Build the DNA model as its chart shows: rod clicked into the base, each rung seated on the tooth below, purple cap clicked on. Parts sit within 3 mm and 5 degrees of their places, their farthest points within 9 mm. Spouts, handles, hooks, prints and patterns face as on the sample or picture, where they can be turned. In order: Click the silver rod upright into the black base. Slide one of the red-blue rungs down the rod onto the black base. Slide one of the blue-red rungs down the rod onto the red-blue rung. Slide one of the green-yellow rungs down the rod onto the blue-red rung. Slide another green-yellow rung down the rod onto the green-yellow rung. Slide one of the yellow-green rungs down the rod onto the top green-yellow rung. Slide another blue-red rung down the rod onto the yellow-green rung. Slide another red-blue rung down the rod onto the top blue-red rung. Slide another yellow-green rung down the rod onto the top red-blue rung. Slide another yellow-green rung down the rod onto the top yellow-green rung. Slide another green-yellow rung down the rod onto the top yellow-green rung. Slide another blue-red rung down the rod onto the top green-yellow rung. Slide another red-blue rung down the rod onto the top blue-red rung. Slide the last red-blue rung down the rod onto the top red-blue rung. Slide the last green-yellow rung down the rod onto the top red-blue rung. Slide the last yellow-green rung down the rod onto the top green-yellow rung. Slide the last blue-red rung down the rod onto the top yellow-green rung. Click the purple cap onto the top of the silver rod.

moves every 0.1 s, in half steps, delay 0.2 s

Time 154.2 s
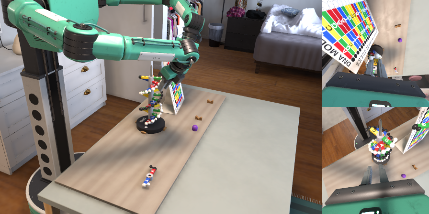C529 R503634526465586537574501568021e436569471 L523625581472593475564499423011e514561682

R494542447480530487500 L454444456500510500500
R495538446480530487500 L454444454500510500500
R495536446479528489500 L453452453500510500500
R493536445478528490500 L452460451500508500500
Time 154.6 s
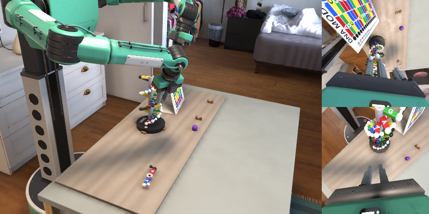C529 R503642515482594529587501549021e427568463 L513613571470593478557499418011e516555673

R493536447478530490500 L453476453500508500500
R493538445478530490500e485496489 L454490456499508502500e504492450
R493536445477530492500 L459502463499506502500
R493534445476530494500 L469510471500504500500
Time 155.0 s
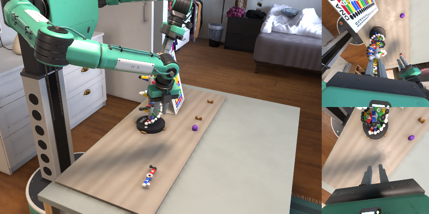C529 R502651503494599516596501529021e422567459 L504606561469593480552499415011e517552663

R491536446476528496500 L481516483
R491536446475528498500 L490514493
R491536446474530500500
R489536445474530500500
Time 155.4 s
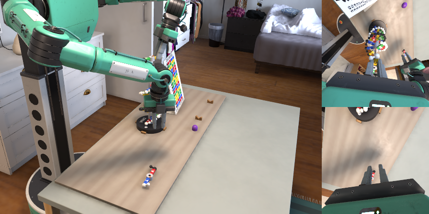C529 R501658492500600502599500511021e421567458 L499608555468593481550499413011e517553658

R488534447476530500500e517508512
R486536446477530503500e521510516
R489536445476528505500
R486540446476528505500
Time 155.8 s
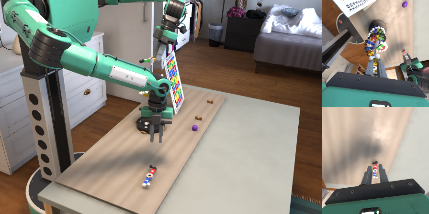C529 R498667479497598482599500486021e423569460 L498609555468593481550499413011e517554658

R487544455479526504500
R491542461482522505500
R491536475488514503500 L497498501
R494524489493506501500
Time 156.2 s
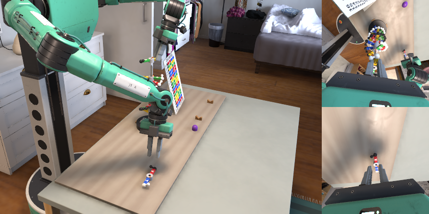C529 R496676468489594468594500467021e427574464 L498609555468593481550499413011e517554658

R496512498497502501500
hold
hold
hold
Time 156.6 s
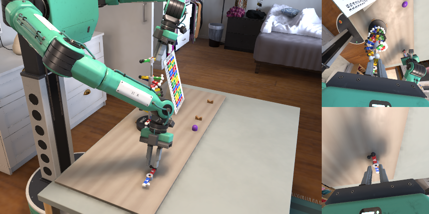C529 R495681465485592464593500462021e428577466 L498609555468593481550499413011e517554658

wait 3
R499496502 L498500504
hold
hold
L498498504
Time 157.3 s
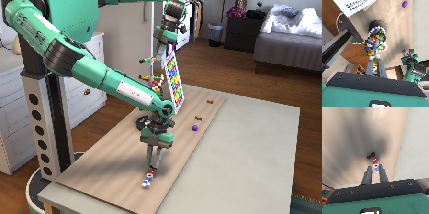C529 R496680465485592465593500462021e428577466 L498610555468593481550499413011e517554658

hold
R499500502
R499508502 L497506501
R497518503e510512511 L499514502
R497530501e513520516 L499520502
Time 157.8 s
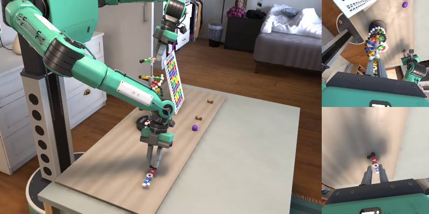C529 R496681465485592465593500462021e428578466 L498610555468593481550499413011e517554658

R499536502e512526518 L499524502
R498532504 L497530501500502500500
R497520503 L497536501
L497542501500500500500
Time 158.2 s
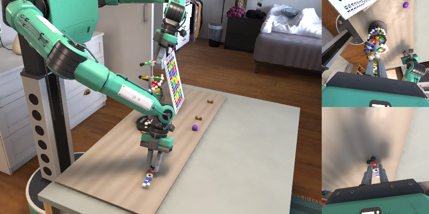C529 R496688465485592465593500462021e430581469 L498615555468593481550499413011e517557658

R497500501501500498479 L497546503e501518494
L497538503e499516491
L499522502
L499510502
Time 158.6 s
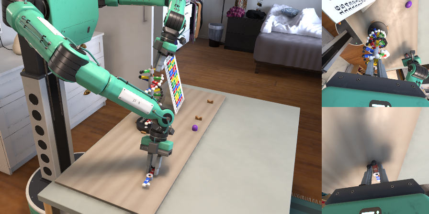C529 R496690466486593465593500462012e430582468 L498624555468593481550500413011e518561657

R499498502 L499504502500500500510
R500486500
R499472502
R497452503500498500500
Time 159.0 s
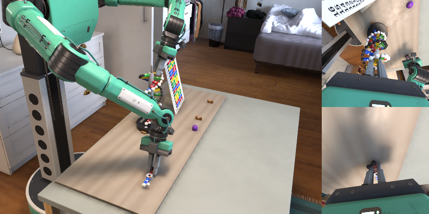C529 R496689466486593465593500462012e430582469 L499626555468593481549500413021e517562657

R497436507500492500500 L497496503
R497432516500480500500e494456484 L497488503
R498436525499470502500e495454487 L499476502
R498444530499466502500e494462489 L501460503
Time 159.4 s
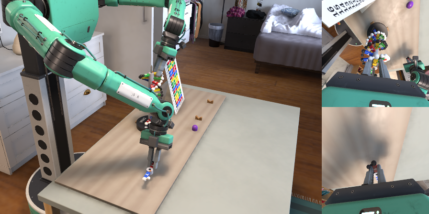C529 R496679466488593464594500466012e427574464 L498626555468593481549500413021e517561657

R500450530500464500500e493466491 L504450506
R500456530500462500500 L517450512
R497460532500462500500 L531464520500500500519
R497466532500464500500 L544486525501498498500
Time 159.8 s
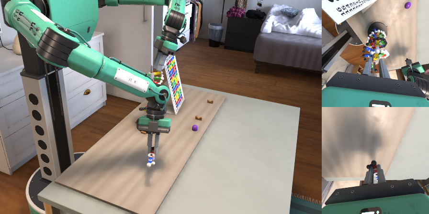C529 R496668472497593462600500492012e425565461 L499617556468593481550500413021e517557659

R502462531500462500500 L552504520502496496500
R499464532500462500500 L557534509503492493500
R497464532500462500500e493474495 L557558499504486491500e501516492
R497464532500462500500e496470498 L557576490507482488500
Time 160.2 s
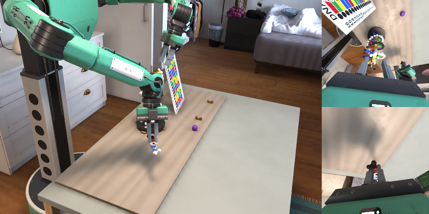C529 R496660479508593463598500520012e422560459 L509616560470593481551500414040e517558662

R499462532500462500500 L557584483508480486500e501530457
R498464534500464500500e491478496 L553588479510480487500e499530447
R499462532500464500500 L551586478510478487500e498528445
R497466533499462502500 L546592479510478487500e496540439
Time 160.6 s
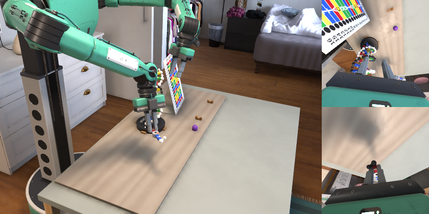C529 R496653485518593466589500546012e420553458 L522633557480596483562500422040e517562655

R498462534500462500500 L547590477510478487500e492540438
R496466535500462500500 L546592479512480488500e487544434
R498462534500462500500 L547590477512480488500e483548427
R498462534500462500500 L544590478512480488500e478550425
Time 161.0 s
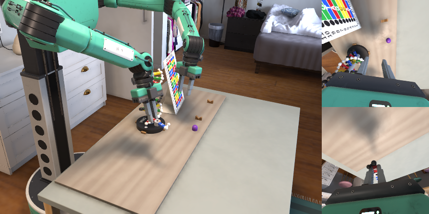C529 R496647491525593471575500566012e418550457 L532650553489599488572500431040e517568646

R497462533500462500500 L541590481511480490500e472554423
R496464535500464500500 L533578484508484491500
R498464536500464500500 L524566489508488492500
R497464538500462500500 L513546495
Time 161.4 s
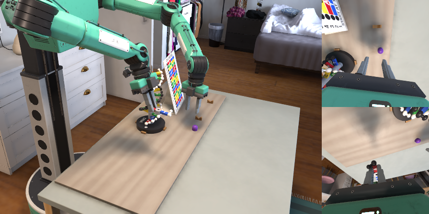C529 R496639498532593480553500585012e415545456 L542669548497600496581500442040e513578631

R496464535500462500500 L505528498501496498500
R496464535500462500500 L502512501
R495462537500462500500
R497462538500462500500e497478503
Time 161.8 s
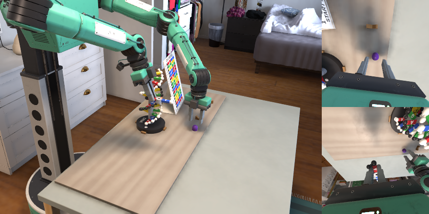C529 R495632505536593489528500596012e413541455 L546680547500600500585500447040e508586623

R496464535500462500500e497480503
R496464535500462500500e498484504
R495464537500462500500e498488504 L497498503
R495464537500462500500e500488504
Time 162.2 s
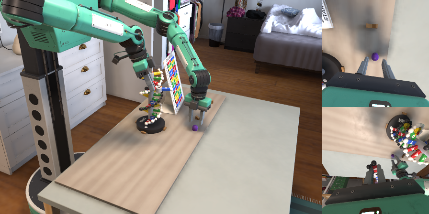C529 R495624513538593500500500600012e411536455 L546681546501600500585499447040e508586623

R495464537500462500500
R495464537500464500500
R493466536500464500500
R492466538500462500500
